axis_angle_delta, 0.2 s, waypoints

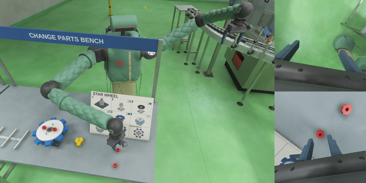R 859 -99 55, 0 0 -100, 71 -71 0, 38. L 419 740 513, 0 0 -100, 0 -100 0, 110. Base. Camera 1390 -72 970, -74 12 -66, 14 99 3

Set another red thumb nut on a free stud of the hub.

right position: 0.1 0.1 -0.9; rotation: 0.23 -0.38 0.89 0.5
left position: 0.0 -0.1 0.1; rotation: 0.77 -0.64 -0.03 0.1
base: 0.0 0.0 0.0
